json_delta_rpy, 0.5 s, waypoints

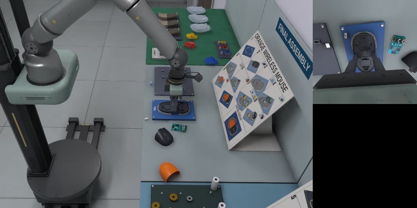R 588 -127 838, -1 0 -100, 0 -100 0, 42. Base. Camera 494 -1045 1648, 2 75 -66, 100 0 2

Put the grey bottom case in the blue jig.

{"arm": {"position": {"x": -0.1, "y": -0.3, "z": -7.2}, "rotation": {"roll": 0.0, "pitch": 0.0, "yaw": -0.1}, "grip": 0.36}, "base": {"forward": 0.0, "left": 0.1, "turn_left": 0.0}}
